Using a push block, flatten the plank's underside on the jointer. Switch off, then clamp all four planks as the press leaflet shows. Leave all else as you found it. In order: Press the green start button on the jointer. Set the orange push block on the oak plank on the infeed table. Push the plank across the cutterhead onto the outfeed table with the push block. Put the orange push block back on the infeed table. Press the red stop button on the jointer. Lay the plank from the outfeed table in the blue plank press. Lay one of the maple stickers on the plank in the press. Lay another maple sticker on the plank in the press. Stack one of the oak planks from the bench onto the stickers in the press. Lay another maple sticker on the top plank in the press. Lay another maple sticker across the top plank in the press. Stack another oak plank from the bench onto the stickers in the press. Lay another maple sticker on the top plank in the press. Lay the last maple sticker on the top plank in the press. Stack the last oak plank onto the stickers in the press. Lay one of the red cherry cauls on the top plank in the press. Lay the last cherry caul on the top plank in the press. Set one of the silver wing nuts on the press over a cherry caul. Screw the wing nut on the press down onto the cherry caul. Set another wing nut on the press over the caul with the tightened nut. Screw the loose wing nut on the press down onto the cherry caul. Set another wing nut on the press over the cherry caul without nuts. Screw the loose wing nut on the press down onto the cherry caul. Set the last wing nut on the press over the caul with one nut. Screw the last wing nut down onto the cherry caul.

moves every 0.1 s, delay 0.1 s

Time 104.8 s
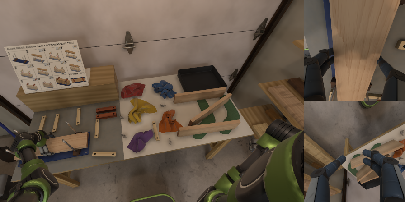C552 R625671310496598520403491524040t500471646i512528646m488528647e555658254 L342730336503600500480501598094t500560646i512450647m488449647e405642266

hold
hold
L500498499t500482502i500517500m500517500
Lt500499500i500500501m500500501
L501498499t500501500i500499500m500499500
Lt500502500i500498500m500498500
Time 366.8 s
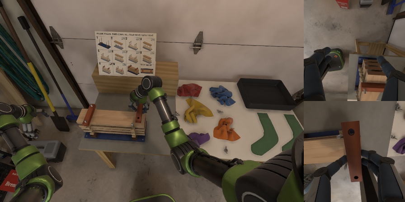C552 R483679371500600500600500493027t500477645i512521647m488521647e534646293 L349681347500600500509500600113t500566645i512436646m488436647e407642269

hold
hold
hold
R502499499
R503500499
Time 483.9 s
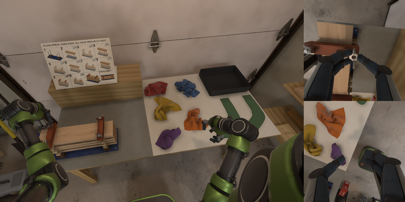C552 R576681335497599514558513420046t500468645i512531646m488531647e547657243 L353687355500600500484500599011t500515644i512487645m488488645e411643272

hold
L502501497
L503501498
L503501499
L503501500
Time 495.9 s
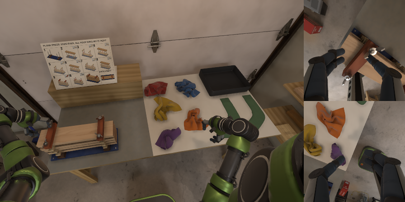C552 R576681335497599514558513420046t500468645i512531646m488531647e546657243 L347688344502600500578499562053t500539646i512469646m488469646e396633276

L487499525t500491499
L494499530t500494499
L507501524t500498500
L517500517
L524499507t500504501
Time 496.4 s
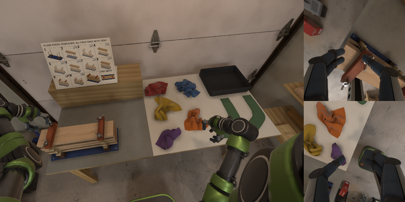C552 R576681335498599514558513420046t500468645i512531646m488531647e548657242 L346689352501600500578500563040t500526644i512469646m488469646e394627281

L527499497t500506501
L525499488t500507501
L519500481t500507501
L509500477t500507501
L499500475t500503501
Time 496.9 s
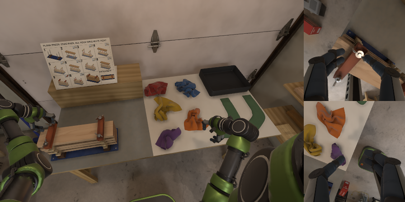C552 R576681335497599514558513420046t500468645i512531646m488531647e547657242 L353689349500600500577500564049t500535646i512469646m488469646e400635276

L489499479
L482499484t500498500
L478499493t500496500
L477499503t500495499
L480499513t500494499
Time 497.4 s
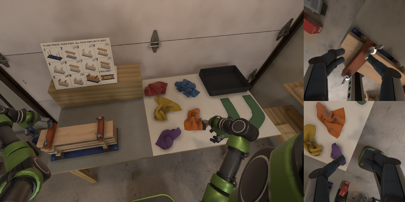C552 R576681335497599514558513420046t500468645i512531646m488531647e547657243 L347689344501600500578499563051t500537646i512469646m488469646e397633275

L484498521t500493499
L494499526
L504499526t500496499
L515499521t500499500
L521498515
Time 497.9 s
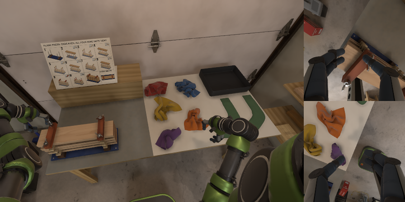C552 R576681335497599514558513420046t500468645i512531646m488531647e547657243 L346689352500600500578500563040t500526644i512469646m488469646e393626281

L520498508t500504501
Lt500506501
Lt500507501
Lt500506501
Lt500506501
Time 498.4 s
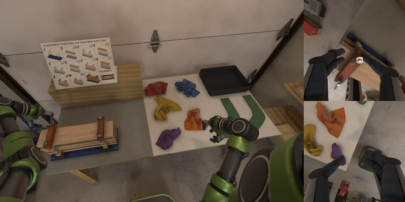C552 R576681335497599514558513420046t500468645i512531646m488531647e547657242 L349689354500600500577500564045t500531645i512469646m488469646e396628281

hold
L503499499
L507499497
L512499494
L514499490
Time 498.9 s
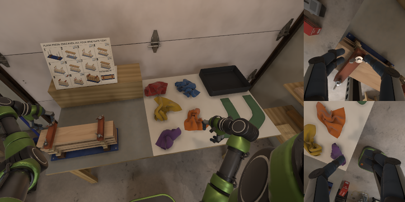C552 R576681335497599514558513420046t500468645i512531646m488531647e547657242 L351689353500600500577500564048t500534646i512469646m488469646e397630280

L513499488t500501500
L509499489
L506499493
Lt500499499
hold
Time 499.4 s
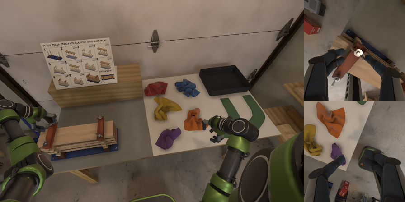C552 R576681335497599514558513420046t500468645i512531646m488531647e547657242 L354689351500600500577500564049t500535646i512469646m488469646e400634277

Lt500498499
Lt500498500
L501498497t500498500
L501498492t500497500
L501498487t500497500
L499499484
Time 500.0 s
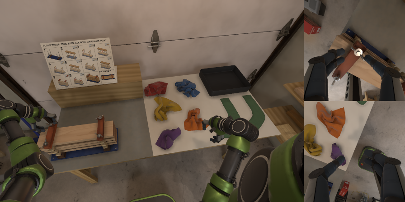C552 R576681335497599514558513420046t500468645i512531646m488531647e547657242 L354689349500600500577500563047t500533645i512469646m488469646e401635276

L497499483
L497499487t500497500
hold
hold
hold
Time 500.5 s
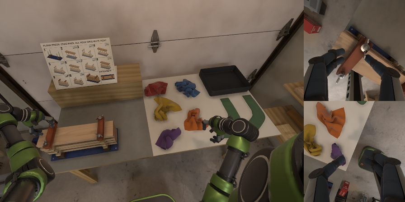C552 R576681335497599514558513420046t500468645i512531646m488531647e547657242 L353689345500600500577500563047t500533646i512469646m488469646e401637273

L500499498
Lt500496499
hold
L496499495
L491499492
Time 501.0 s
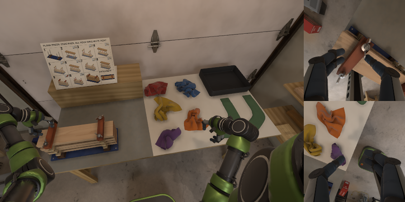C552 R576681335497599514558513420046t500468645i512531646m488531647e547657242 L353689345500600500577500563046t500532645i512469646m488469646e401637273

L486499492t500496500
L484498494
L487498496
hold
hold
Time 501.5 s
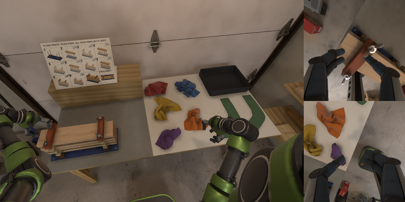C552 R576681335497599514558513420046t500468645i512531646m488531647e547657242 L348689343501600500577499563048t500534646i512469646m488469646e398635273

Lt500494499
hold
Lt500493498
L497499499
L494499501
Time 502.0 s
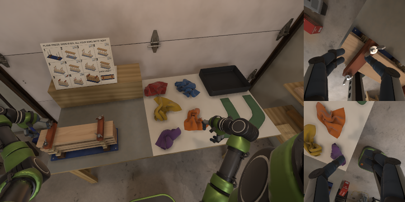C552 R576681335497599514558513420046t500468645i512531646m488531647e547657242 L348689343500600500578500563048t500534646i512469646m488469646e398635273

L490499503t500493498
L487498505
L487498507t500493499
L488498507t500492499
hold
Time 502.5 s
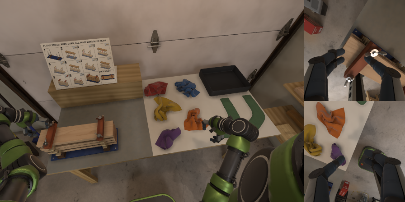C552 R575681335497599514558513420046t500468645i512531646m488531647e546657243 L345689345501600499578500562047t500533645i512469646m488469646e394631276

hold
hold
hold
hold
L497498499t500492499
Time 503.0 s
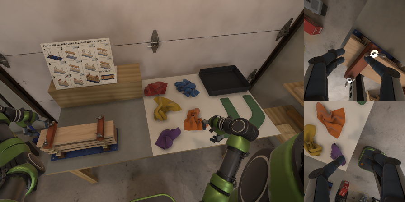C552 R575681335497599514558513420046t500468645i512531646m488531647e546657243 L344689345501600499579500562047t500532645i512469646m488469646e394631277

L501498496
L506498495
L509495494
L509479495t500496500
L507463496t500503501
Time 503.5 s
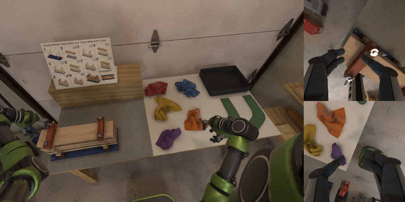C552 R576681335498599514558513420046t500468645i512531646m488531647e547657242 L348687343500600500578500563039t500525644i512469646m488469646e398634273

L505464498t500506501
Lt500506500
Lt500504500
hold
hold
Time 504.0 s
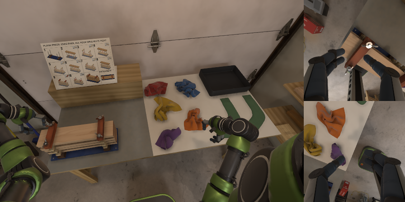C552 R576681335497599514558513420046t500468645i512531646m488531647e547657243 L348679343500600500577500563046t500532645i512469646m488469646e398634274

hold
L516497486499493501500t500505500i500495500m500496500
L531495473499486503500t500507500i500493500m500493500
L545495462499482503500
L551494458500481503500
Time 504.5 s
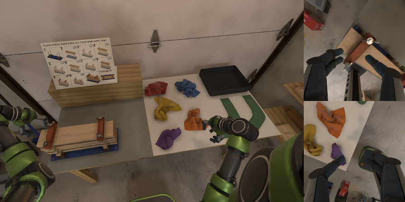C552 R576681335497599514558513420046t500468645i512531646m488531647e547657242 L357678335498600499568502573058t500538645i512463646m488463646e406642267

L553493456501482502500t500502500
L554494456501482501500
L554494457502484500500
L554495457502485499500
L553495457503486499500
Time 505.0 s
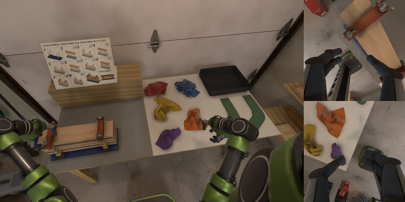C552 R576681335497599514558513420046t500468645i512531646m488531647e547657243 L378676319496600501549501587060t500539645i512463646m488462646e425654250

L553495457504486498500
L554498457505486498500
L551502460507486498500
L530512468508486498500
L507520478509487498500
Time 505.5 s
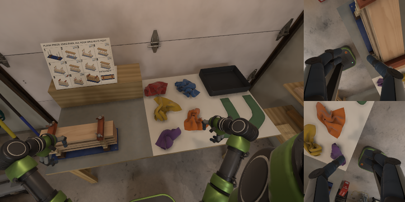C552 R576681335497599514558513420046t500468645i512531646m488531647e547657243 L395677304497600509532492594060t500539645i512463646m488462646e446658230

L494519487507490499500
hold
hold
hold
hold
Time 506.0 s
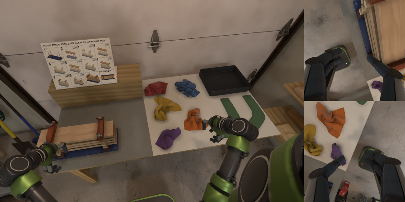C552 R576681335497599514558513420046t500468645i512531646m488531647e547657243 L393681302497599514525487596060t500539645i512463646m488462646e452657225

hold
hold
hold
hold
hold
hold
